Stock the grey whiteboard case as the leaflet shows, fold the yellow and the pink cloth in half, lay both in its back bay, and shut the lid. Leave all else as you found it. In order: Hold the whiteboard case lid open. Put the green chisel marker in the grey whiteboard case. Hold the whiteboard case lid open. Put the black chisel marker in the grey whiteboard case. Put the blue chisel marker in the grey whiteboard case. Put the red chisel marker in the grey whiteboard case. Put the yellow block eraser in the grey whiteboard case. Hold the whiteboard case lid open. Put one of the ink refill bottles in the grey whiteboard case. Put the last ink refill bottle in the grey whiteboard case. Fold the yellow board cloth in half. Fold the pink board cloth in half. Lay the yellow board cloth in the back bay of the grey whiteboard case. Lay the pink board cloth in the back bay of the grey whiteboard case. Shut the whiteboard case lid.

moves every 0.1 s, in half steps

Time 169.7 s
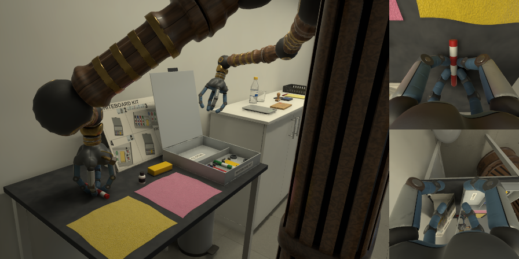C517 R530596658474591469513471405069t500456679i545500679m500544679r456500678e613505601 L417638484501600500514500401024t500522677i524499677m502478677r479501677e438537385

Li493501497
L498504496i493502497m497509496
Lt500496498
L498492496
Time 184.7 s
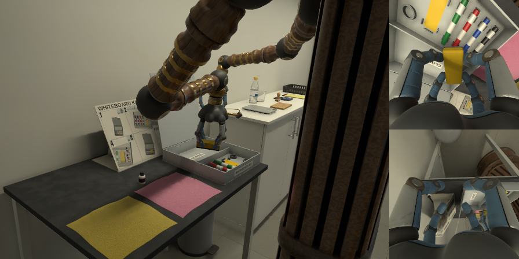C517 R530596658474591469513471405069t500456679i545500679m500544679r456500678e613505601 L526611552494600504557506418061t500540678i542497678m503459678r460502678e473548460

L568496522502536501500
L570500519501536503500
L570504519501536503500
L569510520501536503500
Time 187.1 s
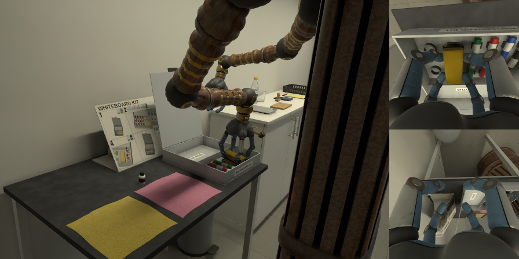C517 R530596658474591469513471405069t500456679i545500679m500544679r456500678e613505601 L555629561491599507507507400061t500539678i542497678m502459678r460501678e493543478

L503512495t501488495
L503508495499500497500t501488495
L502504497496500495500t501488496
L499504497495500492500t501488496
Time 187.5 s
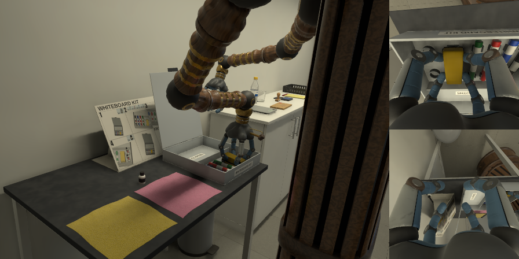C517 R530596658474591469513471405069t500456679i545500679m500544679r456500678e613505601 L556632560493600505507506400061t500539679i542497678m502459678r460501678e494544478

L498502499494500490500t501488495
L497504501492500490500t501491496i486504495m496511496r510492496
L498502499494500494500t500497499i495503499m497504499r503497499
Lt500501500i500501500m500499500r499500500
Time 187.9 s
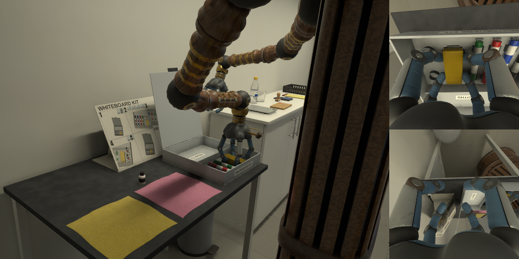C517 R530596658474591469513471405069t500456679i545500679m500544679r456500678e613505601 L555633561500600500507500400061t500539678i542496679m502459678r460502678e494544478

Lt500502500i501501500r499500500
Lt500502500i502501500m499498500r498499500
Lt500502500i502501500m499498500r497499500
Lt500507500i506502500m499494500r494499500
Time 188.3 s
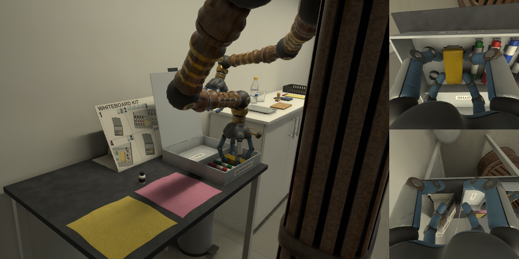C517 R530596658474591469513471405069t500456679i545500679m500544679r456500678e613505601 L555633561500600500507500400067t500543679i545496679m502456678r457502678e494544478

Lt500509500i508503500m498492500r491498501
Lt500507500i506503500m498494500r494498501
Lt500502500i502502500m498498501r497499501
Li499501500m499500500
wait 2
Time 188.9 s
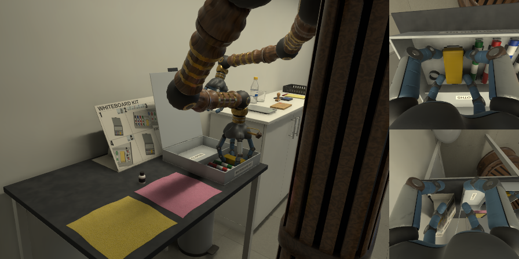C517 R530596658474591469513471405069t500456679i545500679m500544679r456500678e613505601 L555633561500600500507500400080t500550679i550500679m500450679r450500679e494544478

Rt500504500i497500500m500498500r502500500 L499476497e494488510
Rt500509500i492500500m500492500r508500500 L499450497e486482512
Rt500513500i488500500m500488500r511500500 L498422499e480476514
Rt500513500i488500500m500488500r511500500 L497404498t500497500i497500500m500502500r503500500e479470516
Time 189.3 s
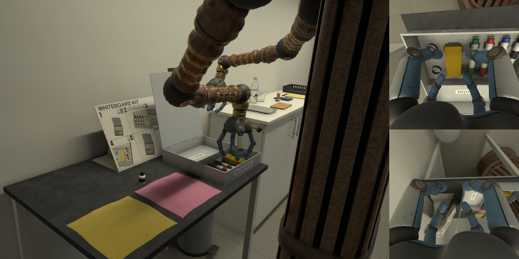C517 R530596658474591469513471405055t500464679i538500679m500538679r462500679e613505601 L555623561500600501507501400080t500550679i550500679m500450678r450500679e490541479

Rt500506500i489500500m500490500r511500500 L483394501t500492500i492500500m500508500r509500500e474464517
Rt500504500i494500500m500495500r505500500 L469396505t500488500i488500500m500511500r513500500e469462517
Ri496500500m500496500r505500500 L446404512t500488500i488500500m500511500r512500500e464462514
Rt500505498i496500498m500496498r503500498 L431414517t500498500i497500499m500502500r503500499e462462510
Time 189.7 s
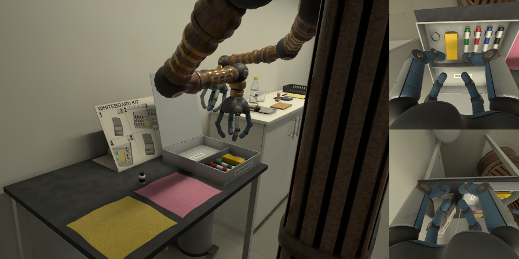C517 R530596658474591469513471405038t500472679i529500679m500529679r470500679e613505601 L549601562500600501507501400059t500538679i540500679m500460679r461500679e482534481

Rt500501500i499500500m500499500r502500500 L422422518t500495498i491500497m500508498r509500497e459460506
L417426518t500498500i497500500m500504500r503500500e459458506
L416428520t500496499i496500499m500504499r505500499
Rt500499500 L416428520t500493498i492500497m500508497r509500497
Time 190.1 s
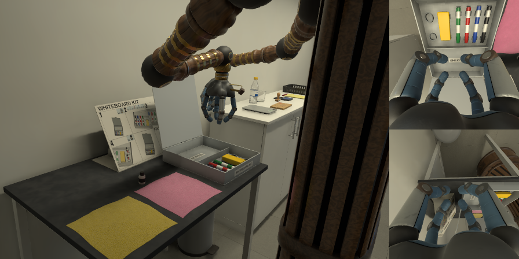C517 R530596658474591469513471405036t500473679i528500679m500528679r472500679e613505601 L531585567500600501507501400050t500535678i534500678m500465678r466500678e472526481

L419428519t500501500i501500500m500499500r500499500
L419428519t500498499i496500499m500505499r504500499
L418428521500498500500t500503502i504500503m500497503r494500503e470450508
L418428521t500499500i499500500m500501500r501500500e470446508
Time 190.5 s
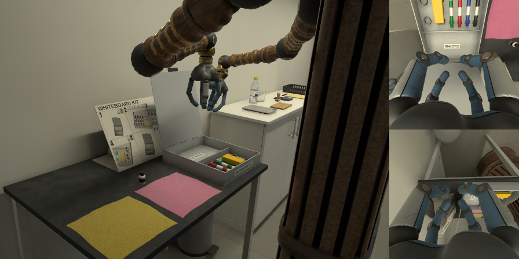C517 R530596658474591469513471405037t500472679i528500679m500528679r472500679e613505601 L513570572500600500507500400045t500533677i531500677m500468677r470500677e464517481

L416428520t500502502i503500502m500497502r495500502e473446510
L417428518t500501501r497500501e471432510
L419426519m500498501e469420509
L417426518499498502500e476426509
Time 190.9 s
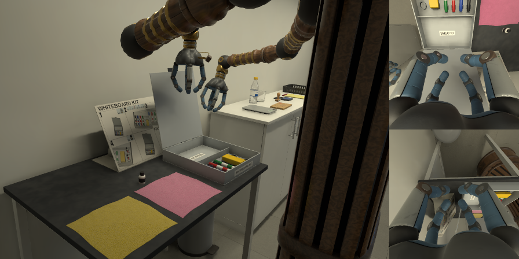C517 R530596658474591469513471405037t500472679i528500679m500528679r472500679e613505601 L494554578500600500508500400049t500534679i534500679m500466679r466500679e456503481

L417428518e487440511
L419428519e492444509
L419428519e496440511
L419428519
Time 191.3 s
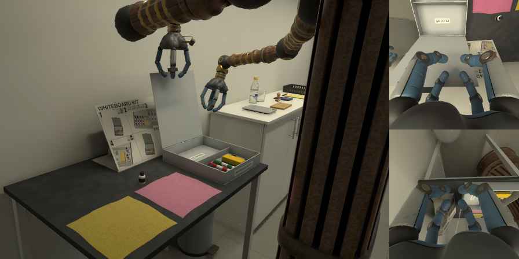C517 R530596658474591469513471405037t500472679i528500679m500528679r472500679e613505601 L476539582500600500508499400049t500534679i534500679m500466679r466500679e453490482

L419434519
L425444521
L441470521
L461494519
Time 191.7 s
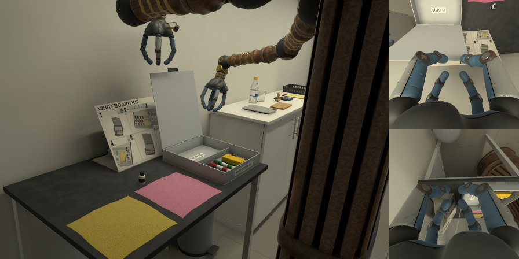C517 R530596658474591469513471405037t500472679i528500679m500528679r472500679e613505601 L460527588501600499508499400049t500534679i534500679m500466679r466500679e454480485

L482504508
L496502500
hold
hold
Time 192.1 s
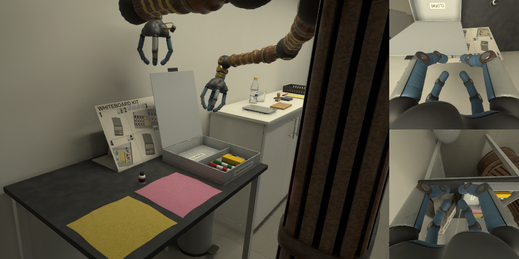C517 R530596658474591469513471405037t500472679i528500679m500528679r472500679e614505601 L457528590500600500508500400049t500534679i534500679m500466679r466500679e455479486

hold
hold
hold
L503500495
hold
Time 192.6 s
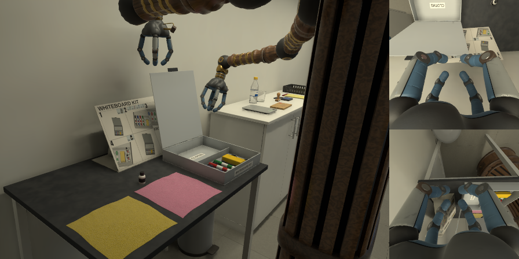C517 R530596658474591469513471405037t500472679i528500679m500528679r472500679e613505601 L457528589500600500508500400049t500534679i534500679m500466679r466500679e455479486

hold
hold
L502496497
R502496497e488500505 Le511494509
Re491506507 Le511500509
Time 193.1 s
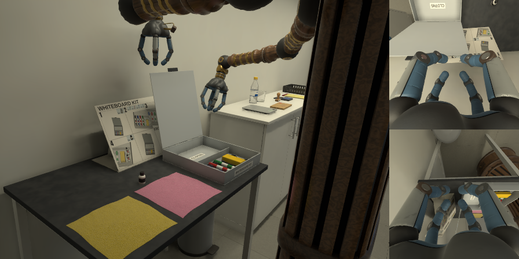C517 R530596658474591469513471405037t500472679i528500679m500528679r472500679e614505602 L458529590500600500508500400049t500534679i534500679m500466679r466500679e455479486

Re492514505 Le512510512
Re492518505 L500494496e512512512
Re492520505 Le513512513
Re492522505 L501498494e513512513
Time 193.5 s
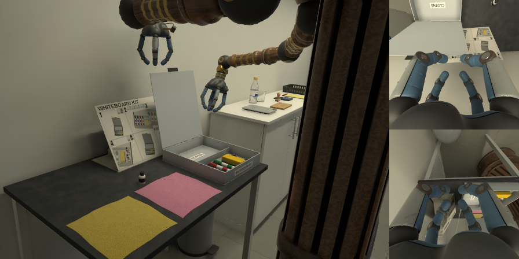C517 R530596658474591469513471405037t500472679i528500679m500528679r472500679e616508602 L457528589500600500509500400049t500534679i534500679m500466679r466500679e455482487

Re491518504 Le513508513
Re488514505 Le513504510
R500498496 L500500496
L500500496
